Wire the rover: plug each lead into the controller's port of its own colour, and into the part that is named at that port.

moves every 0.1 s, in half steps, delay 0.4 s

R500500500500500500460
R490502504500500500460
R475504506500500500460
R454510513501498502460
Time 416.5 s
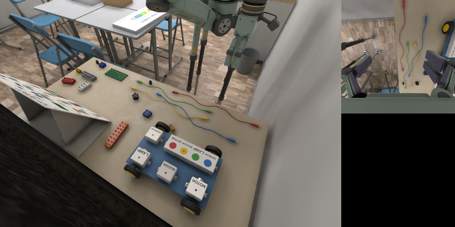C552 R562581380502600497447498415120e490547431

R432516519501496502460
R415520523501498502460e464520574
R407522525501498502460e468512588
R405522526502496503460e476502593
R403524526504496502460e481506590
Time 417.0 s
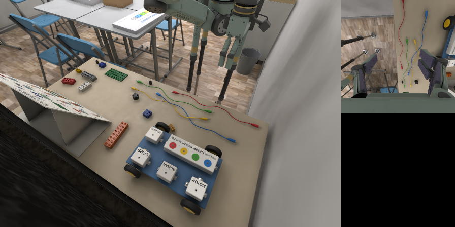C552 R555583382501600497448498415095e487550435

R403524526502498503461e484514581
R406526523502498503500e492506581
R404528524502496503500e495510574
R405528526e501504573
R407530525501498502500e505502568
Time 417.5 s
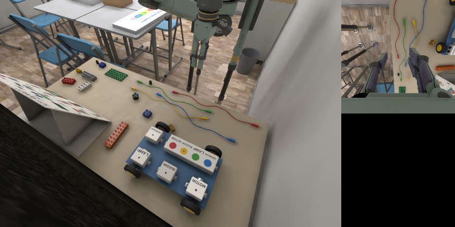C552 R529589388500600498450499413050e479554458

R407530525502496503500e502514556
R406534523e501520547
R409536524502498503500e508500547
R413538524502496503500e507502538
R409540524500496504500e501520532
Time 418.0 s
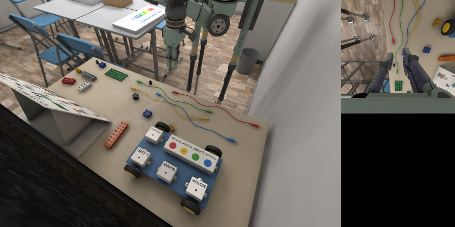C552 R503597395499600500453499412024e478556478

R412544522e498532527
R412548522502498503500
R417552521502496503500
R419558522
R426562521499496503500
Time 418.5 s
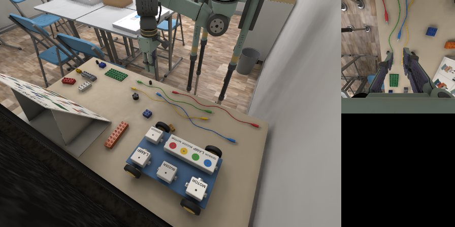C552 R478607402496600501455499410024e479561490

R432564516502496503500
R450554510502498503500
R468542506
R485522502
R494508501
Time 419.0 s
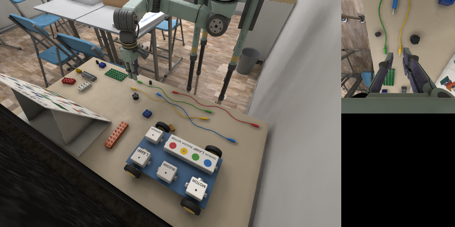C552 R456623408495600502458500409024e478570495

hold
hold
hold
hold
R507508496500502500500
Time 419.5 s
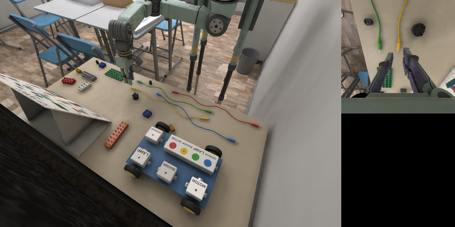C552 R449631410494600503459500409024e478575495

R512520493500506500500
R519532488500508500500
R523540488500510500500
R520540490500510500500
R512536493500506500500
R507526496
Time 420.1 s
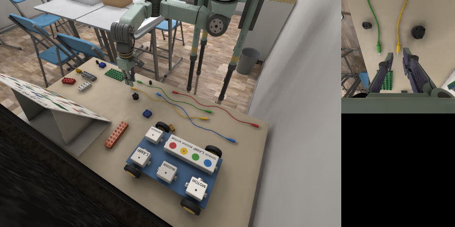C552 R451633409494600503456500410024e477576494

R503514498
hold
hold
R500500500500502500485
hold
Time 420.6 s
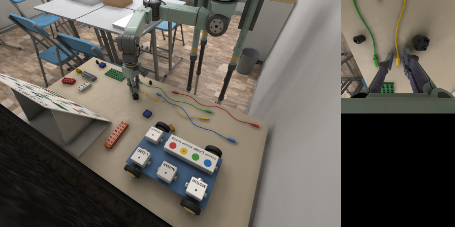C552 R455642406494600504451500413024e477580493

hold
hold
hold
R498500501500500500497
hold
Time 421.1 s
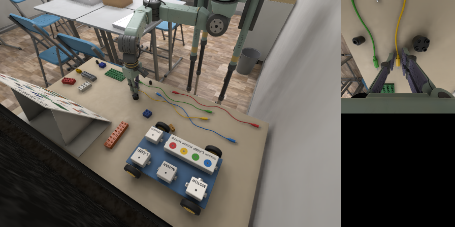C552 R455643406494600504451500413013e476580493

hold
hold
hold
R502492499
R502480499497504499500
R502456496491510496500
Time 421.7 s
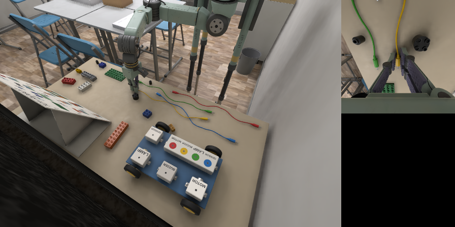C552 R455643407494600504451500413011e477580493

R504432491487516494500
R510412482484520493500
R516404473481524493500
R520404464480526491500
R526408455480526491500
R532414442480526491500
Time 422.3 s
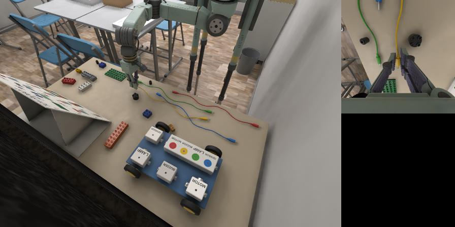C552 R455633405496600498445496417011e477577495

R537422434480524491500
R542432427479524492500
R546440419479526492500
R548452415481526493500
R550458410480526494500
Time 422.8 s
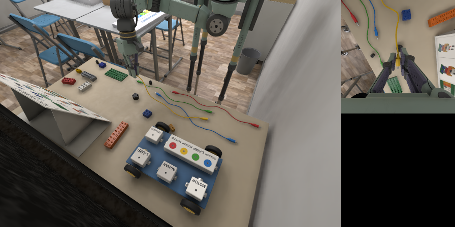C552 R462608394501598480426487434011e478569493

R551468409479524492500
R551476409479524492500
R553486408479524492500
R555492404479526492500
R554500405479526492500e500498439
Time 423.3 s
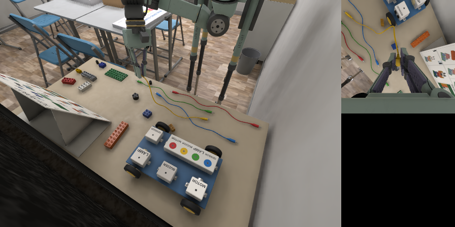C552 R474592372500592462411483457011e477563481

R553508403479526492500
R553518403479526492500
R552524406479526492500
R549532413479524492500
R548542415478524495500
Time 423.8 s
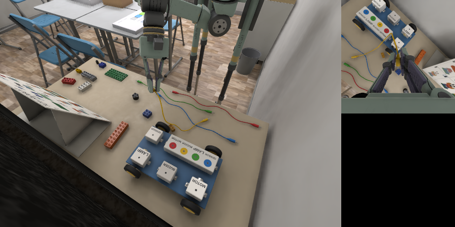C552 R489588346496584445403484483011e477560466

R545554418478526495500
R542562424479526492500
R533564439481522493500
R524560455485518495500
R515546472489514497500
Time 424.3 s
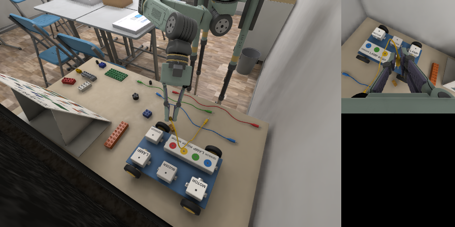C552 R503595321487573432401491509011e479560447

R508530486493508500500
R504516495
hold
R498500501500500500500
hold
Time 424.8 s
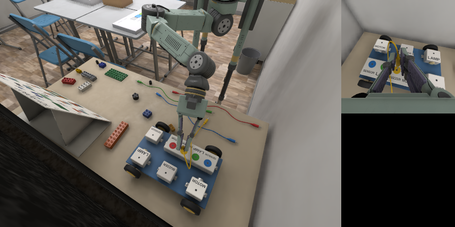C552 R512610306477563426404499528011e483569431

hold
hold
R497512499
R497522499
R498522501
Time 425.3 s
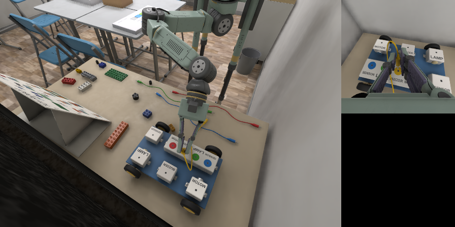C552 R512612305476562425404500530011e483571430

R501516502
R502512503
R502510503
R500508504502500499500
R500502504503500498500
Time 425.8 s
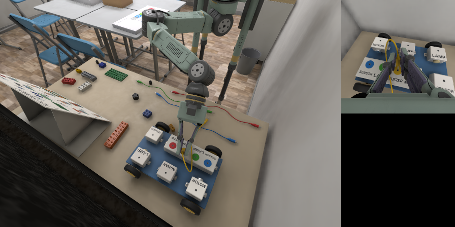C552 R512615305476562425405500530011e482573430

R503500508506500499500
R504498514510500496500
R505498516511500495500
R505500516514500496500
R506502513512500497500
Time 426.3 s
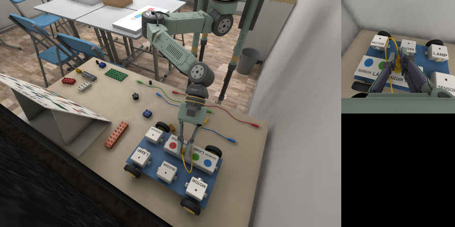C552 R512617306477562425404500530011e482574431

R504504510508500497490
R501508506
R500510504504500500500
R501512502
hold
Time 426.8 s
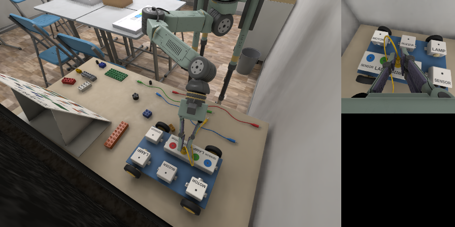C552 R513616309479569431405500530012e483571431

hold
hold
hold
R501512502500500500500
R501516502497500499500
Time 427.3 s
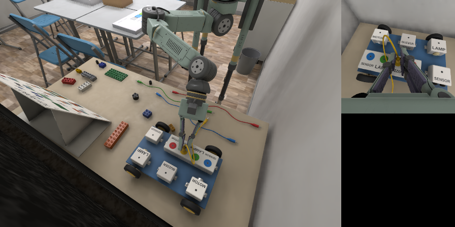C552 R513616310479570432404500530011e483571430

R501520502
R500524500
R500528500
R500532500
R500536500504500500500
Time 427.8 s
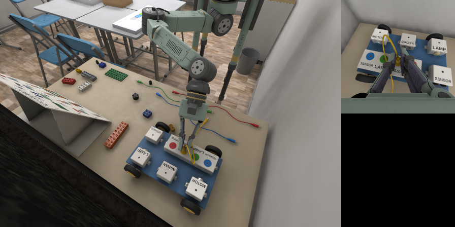C552 R513617310479569431404500530011e482572431

R500540500
hold
hold
hold
R499524498
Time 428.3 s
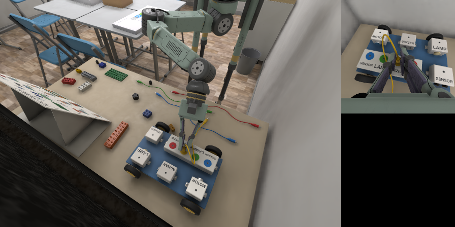C552 R513618310478567429404500529011e482573431

R499516498
R500508500
R500500500
hold
R500498500
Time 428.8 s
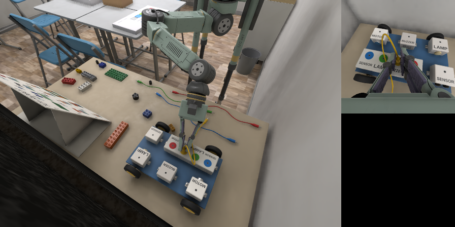C552 R513618310478567429404500529011e482573431

hold
hold
R500498500500502500513
hold
R500498500500500500500
hold
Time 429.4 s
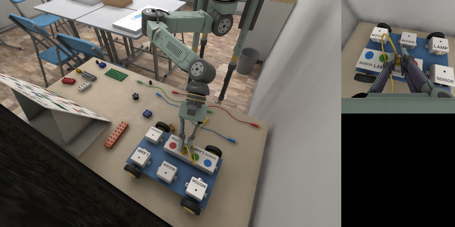C552 R513618310479569431404500529011e482572431

R500502500
hold
R499498503
R501492506
R505478511502500499500e501478506
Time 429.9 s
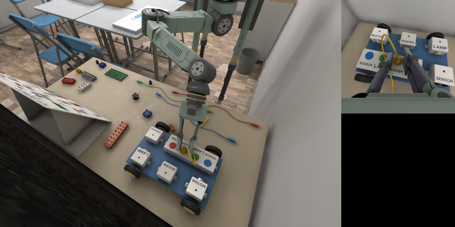C552 R513618310478569431405500530024e482572431

R507462519505502497500
R509442525510504496500
R511428529516506492500
R516422533521506489500
R525424541524508490500
R534436550526508489500
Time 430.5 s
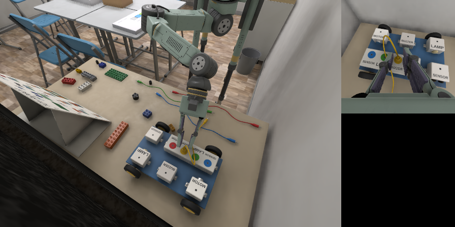C552 R514613312479570432405501530024e482568432

R542448563526508489500e514476492
R547472572526510489500e505500490
R550502572526508489500
R548526569528508487500
R544546567528510487500
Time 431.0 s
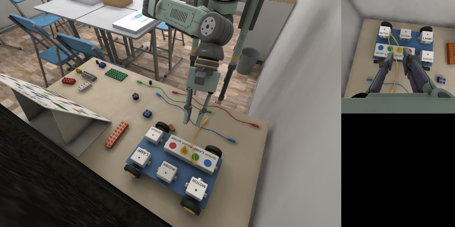C552 R520594323482583448407503537024e486555432

R540564560526510486500
R536576550525508487500
R529584543526508489500
R524588535526508489500e498530482
R520590528526508489500e500532481
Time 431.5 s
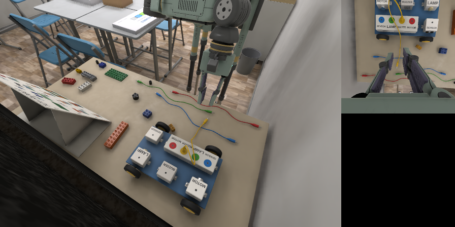C552 R533595342489595471411503545024e487555431

R513586520523508488500
R510572515520506490500
R507550507515504493500
R502528503507504496500
R501512502
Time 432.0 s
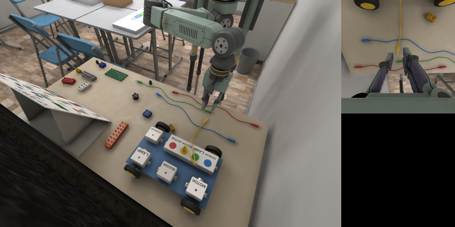C552 R541618353498600495415501553024e486563428

R501502502500500500500
R500500500
hold
R498504497
R496512493500502500500
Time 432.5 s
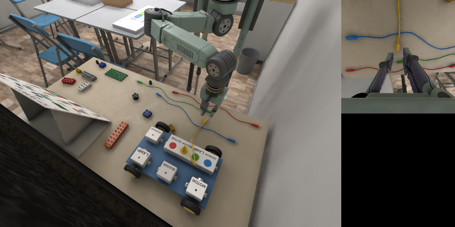C552 R542631355504600506417500556024e486570425

R493526488500506500500
R489538483500508500500
R488544484500506500500
R493540488500504500500
R495528492
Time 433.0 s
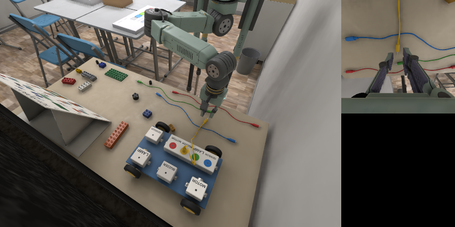C552 R542632355504600506418500557024e486570424

R498518497500502500500
R499510498
R500504500
hold
hold
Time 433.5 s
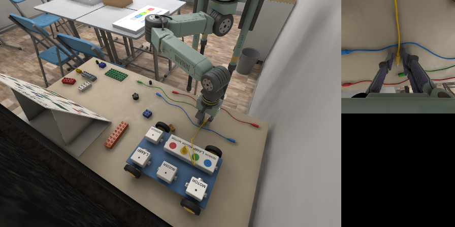C552 R539642351504600506420500561024e486575422

R500504500500500500485
hold
hold
hold
hold
hold
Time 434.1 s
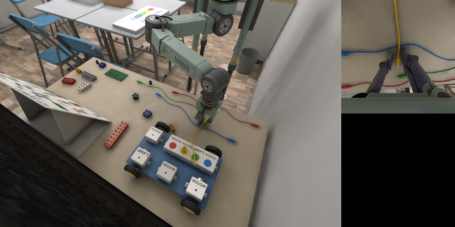C552 R539643351504600506421499561023e486576422

hold
R500502500499500498497
hold
hold
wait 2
R502492499500498500500
